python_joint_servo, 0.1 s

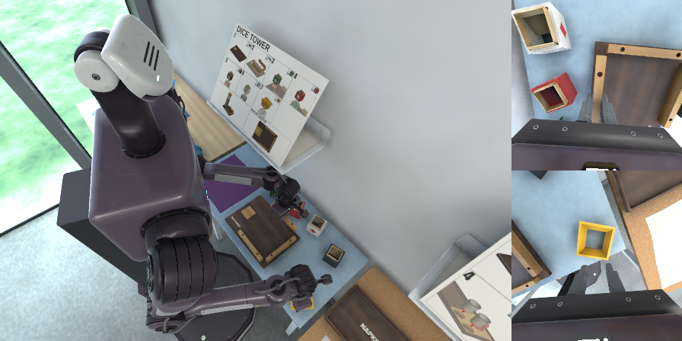R joints -24 -4 8 114 -13 -90 4, 327 -246 113, 0 0 -100, 0 -100 0, 32. L joints 2 1 -22 86 -33 -87 -15, 411 57 79, 0 1 -100, -94 -35 0, 13. Torso joints 922. Base. Camera 153 -397 1089, 17 57 -80, 95 -30 -1
right.servo_j([-0.411, -0.068, 0.142, 1.993, -0.231, -1.579, 0.076])
right.gripper.move(0.032)
left.servo_j([0.044, 0.016, -0.383, 1.499, -0.577, -1.527, -0.254])
left.gripper.move(0.013)
torso.move(0.922)
base.move(0.000, 0.000, 0.000)

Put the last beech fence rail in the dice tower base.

left.servo_j([0.050, 0.029, -0.399, 1.475, -0.569, -1.499, -0.248])
left.gripper.move(0.000)
